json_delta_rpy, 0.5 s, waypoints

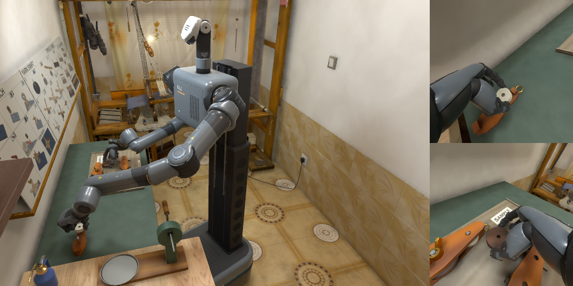R 395 -405 22, 43 5 -90, 2 -100 -5, 33, tips 18 12 124, 26 79 125, 6 45 64, -14 43 56. L 664 26 47, -19 -17 -97, -77 64 3, 19, tips 17 -21 123, 25 -67 125, 6 -45 63, -14 -43 56. Base. Camera 770 1007 872, -55 -69 -47, -79 61 2

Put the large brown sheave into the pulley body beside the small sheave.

{"right": {"position": {"x": 10.1, "y": 14.4, "z": 58.5}, "rotation": {"roll": -0.1, "pitch": 0.0, "yaw": 4.3}, "grip": 0.18, "thumb": {"thumb_x": 2.3, "thumb_y": 20.0, "thumb_z": -3.0}, "index": {"index_x": -2.0, "index_y": -18.2, "index_z": -3.4}, "middle": {"middle_x": 0.0, "middle_y": -0.5, "middle_z": 0.3}, "ring": {"ring_x": 0.2, "ring_y": -0.7, "ring_z": 0.5}}, "left": {"position": {"x": -0.2, "y": 0.2, "z": -19.6}, "grip": 0.04, "thumb": {"thumb_x": 4.1, "thumb_y": -20.0, "thumb_z": -5.0}, "index": {"index_x": -2.0, "index_y": 20.0, "index_z": -7.0}, "middle": {"middle_x": 0.0, "middle_y": 0.0, "middle_z": -0.1}, "ring": {"ring_x": 0.2, "ring_y": 0.4, "ring_z": 0.4}}}
